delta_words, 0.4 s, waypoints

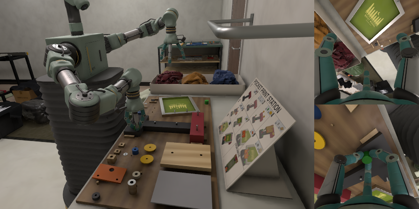R -124 461 838, 0 100 0, -20 0 98, 19, tips 0 -17 146, 18 6 146, -12 12 146. L 78 221 1238, 0 100 0, -20 0 -98, 142, tips 0 82 147, 71 -41 147, -71 -41 147. Base. Camera 521, -2 39 92, 100 6 0

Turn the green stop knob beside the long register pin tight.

R left 1 up 1 cw 46 close 16t500516492i475498488m511480490 L right 0 tipaway 0 B500500500
